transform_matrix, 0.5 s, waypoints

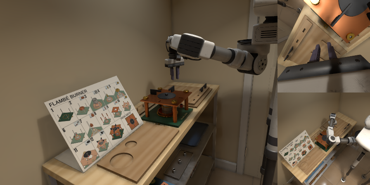R 648 -25 186, 0 0 -100, 59 81 0, 24. Base. Camera 176 1033 482, 56 -77 -31, -82 -56 -10
matrix: -0.808 0.589 -0.001 0.648 0.589 0.808 0.001 -0.025 0.001 0.000 -1.000 0.186; gripper: 0.024
base: 0.000 0.000 0.000

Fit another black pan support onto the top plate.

matrix: -0.302 0.953 0.002 0.580 0.953 0.302 -0.002 -0.189 -0.002 0.002 -1.000 0.140
